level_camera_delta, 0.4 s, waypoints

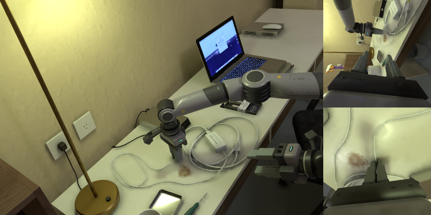R -79 757 775, 2 100 0, -58 1 82, 8. L 152 625 577, -79 34 50, 30 94 -17, 50. Camera 780, -10 56 82, 98 18 0

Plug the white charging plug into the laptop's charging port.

R519449533500500500492 L500500500500500500500
